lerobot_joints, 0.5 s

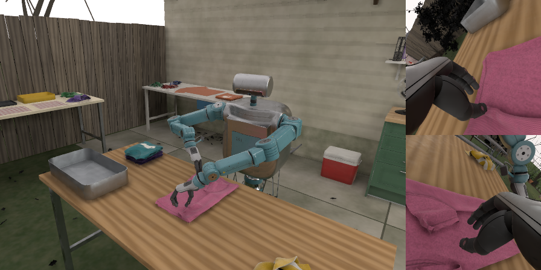R joints 71 51 -68 121 72 -57 12, 452 -105 894, -6 10 -99, 57 82 5, 30, tips 15 24 124, 21 70 126, 4 69 125. L joints 95 8 -109 49 113 -28 -18, 679 -8 848, 9 -11 -99, -64 75 -14, 30, tips 15 -25 124, 21 -69 125, 4 -70 125. Torso joints 246. Base. Camera 1425 732 1576, -72 -60 -34, -65 76 2
{"right_j1.pos": 71.1, "right_j2.pos": 51.0, "right_j3.pos": -67.8, "right_j4.pos": 120.6, "right_j5.pos": 72.3, "right_j6.pos": -57.5, "right_j7.pos": 11.7, "right_grip.pos": 32, "right_thumb_x.pos": 14.7, "right_thumb_y.pos": 24.4, "right_thumb_z.pos": 124.5, "right_index_x.pos": 20.8, "right_index_y.pos": 69.9, "right_index_z.pos": 125.7, "right_middle_x.pos": 4.0, "right_middle_y.pos": 69.4, "right_middle_z.pos": 125.5, "left_j1.pos": 95.3, "left_j2.pos": 7.5, "left_j3.pos": -109.0, "left_j4.pos": 48.8, "left_j5.pos": 113.1, "left_j6.pos": -27.9, "left_j7.pos": -18.5, "left_grip.pos": 31, "left_thumb_x.pos": 14.6, "left_thumb_y.pos": -24.7, "left_thumb_z.pos": 123.9, "left_index_x.pos": 21.0, "left_index_y.pos": -69.4, "left_index_z.pos": 125.0, "left_middle_x.pos": 3.8, "left_middle_y.pos": -69.5, "left_middle_z.pos": 124.9, "t1.pos": 245.8, "forward.pos": 0.0, "left.pos": 0.0, "turn_left.pos": 0.0}

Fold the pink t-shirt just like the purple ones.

{"right_j1.pos": 71.4, "right_j2.pos": 52.2, "right_j3.pos": -67.1, "right_j4.pos": 118.6, "right_j5.pos": 75.2, "right_j6.pos": -57.0, "right_j7.pos": 8.1, "right_grip.pos": 33, "right_thumb_x.pos": 14.7, "right_thumb_y.pos": 23.4, "right_thumb_z.pos": 124.5, "right_index_x.pos": 20.7, "right_index_y.pos": 69.2, "right_index_z.pos": 125.7, "right_middle_x.pos": 4.0, "right_middle_y.pos": 70.4, "right_middle_z.pos": 125.5, "left_j1.pos": 98.7, "left_j2.pos": 9.3, "left_j3.pos": -112.5, "left_j4.pos": 55.1, "left_j5.pos": 110.5, "left_j6.pos": -25.7, "left_j7.pos": -11.1, "left_grip.pos": 31, "left_thumb_x.pos": 14.7, "left_thumb_y.pos": -24.4, "left_thumb_z.pos": 123.9, "left_index_x.pos": 20.9, "left_index_y.pos": -68.7, "left_index_z.pos": 124.9, "left_middle_x.pos": 3.8, "left_middle_y.pos": -69.2, "left_middle_z.pos": 124.8, "t1.pos": 245.9, "forward.pos": -0.1, "left.pos": 0.0, "turn_left.pos": 0.0}
